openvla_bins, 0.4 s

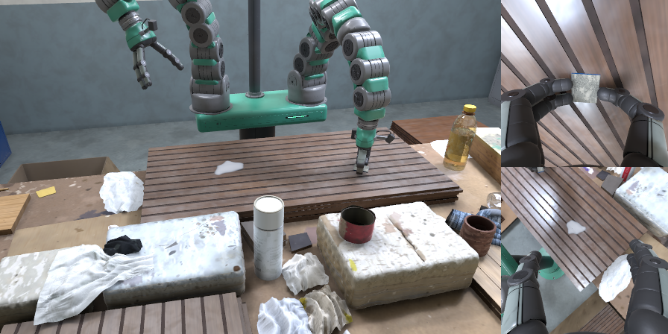R -252 -268 1104, 50 83 24, -49 50 -71, 126, tips 0 -75 146, 12 74 147, -12 74 147. L 353 4 1225, 2 86 51, -35 48 -80, 32, tips 0 26 130, 12 -23 131, -12 -23 131. Camera 661, -1 -87 -49

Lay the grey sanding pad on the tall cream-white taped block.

128 128 128 128 128 128 255 128 128 128 128 128 128 128 128 128 128 126 127 128 128 128 33 128 126 127 128 129 127 128 129 127
